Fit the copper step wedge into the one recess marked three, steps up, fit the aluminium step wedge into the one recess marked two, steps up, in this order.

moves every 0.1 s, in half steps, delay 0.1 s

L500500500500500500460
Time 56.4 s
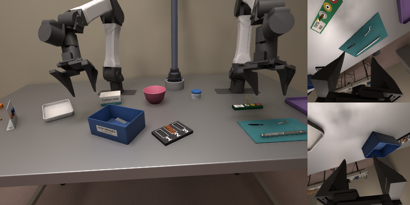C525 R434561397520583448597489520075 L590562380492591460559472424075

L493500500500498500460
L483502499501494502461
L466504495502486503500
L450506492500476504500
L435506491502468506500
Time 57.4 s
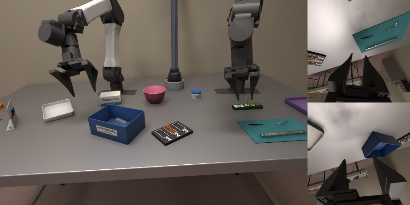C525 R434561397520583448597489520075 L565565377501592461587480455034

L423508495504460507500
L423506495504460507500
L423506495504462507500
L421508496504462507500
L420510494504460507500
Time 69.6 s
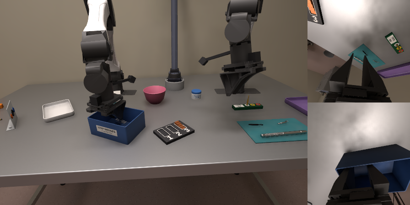C525 R464583388501600500593499463033 L561563385509596473585507553030

R507516500
R508520502
R507518503
R504514502
hold
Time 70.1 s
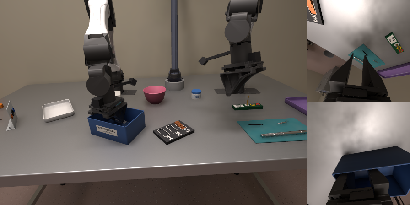C525 R465585388501600499593499463033 L561563385509596473585507553030

R502508503502502499489
hold
R504510502
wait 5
R503488498500498500500
R503466493497494499500
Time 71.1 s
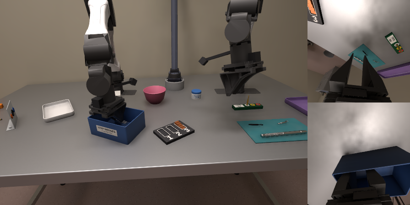C525 R465585389501600499593499463024 L561563385509596473585507553030

R500448486493484500500
R498440482487474499500
R499436479485466498500
R499436479483462499500
R504444481485460498500
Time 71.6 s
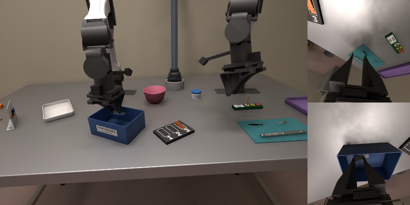C525 R465572385502600491599496484024 L561563385509596473585507553030

R512454485487458499500
R520466487492458498500
R526474488493458500500
R529482489496458500500
R534490490497456502500
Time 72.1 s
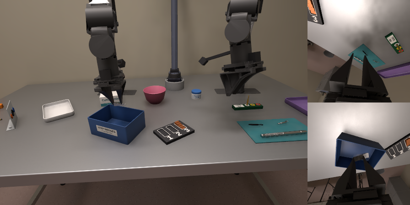C525 R469565381507599485598496520024 L561563385509596473585507553030

R537496491499456503500
R538498490499458503500
R540498489498458501500
R540498489498458501500
R540498489497458502500
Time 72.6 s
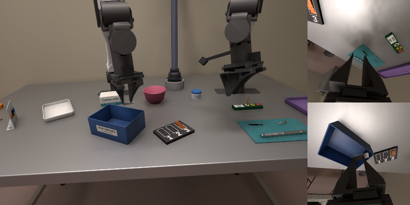C525 R478564379510599486585499553024 L561563385509596473585507553030

R538498490497458502500
R540498491498456501500
R541498490499456503500
R541500490499458503500
R541502493498458501500
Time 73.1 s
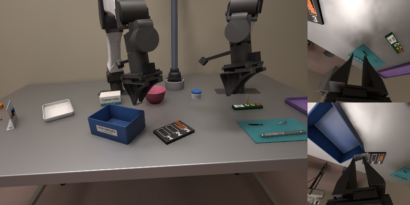C525 R487563376513598488561502579024 L561563385509596473585507553030

R537502495497458502500
R536500494498456504500
R535502492499456503500
R534506490498456501500
R535508492498458501500
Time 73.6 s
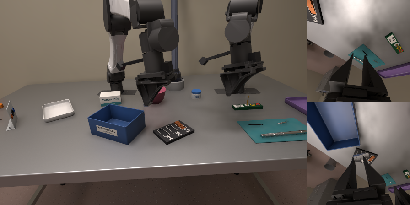C525 R496564374515598490529505596024 L561563385509596473585507553030

R538510492499458503500
R540512491500458504500
R540516491502458503500
R540518491504458502500
R538518492504456502500
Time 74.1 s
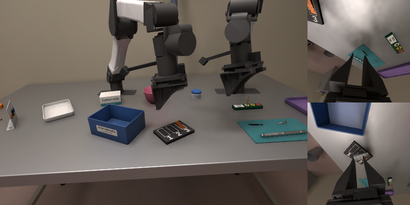C525 R505567372515599496494505600024 L561563385509596473585507553030

R536520494503456505500
R536524494503458505500
R532526494504460502500
R525526494504462502500
R517526496501464502500
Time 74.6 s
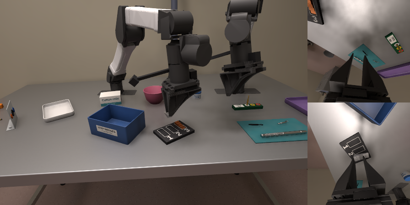C525 R512572370512599502460503592024 L561563385509596473585507553030

R512528497501468502500
R510530501500476500500
R507526503500480500500
R503522505502486499500
R502512503502490499500
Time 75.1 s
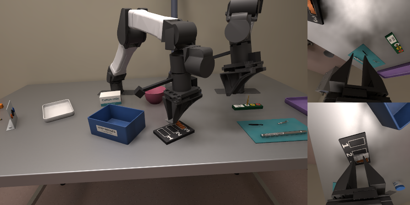C525 R513578370511599505443502582024 L561563385509596473585507553030

R504504502499494498500
hold
hold
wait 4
R511496495496498493500
R516498492494498490500
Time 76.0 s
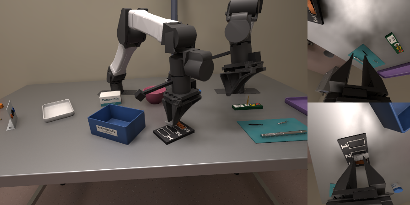C525 R514579370511599505441502581024 L561563385509596473585507553030

R515504493494498490500
R511508495
hold
hold
hold
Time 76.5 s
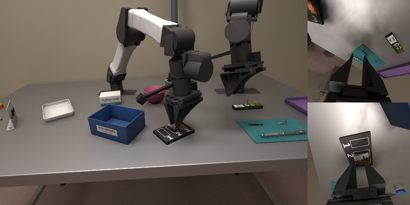C525 R516581369515599502441507580024 L561563385509596473585507553030

R504496500498498497500
hold
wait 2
R504502502
R504508502
R504510502
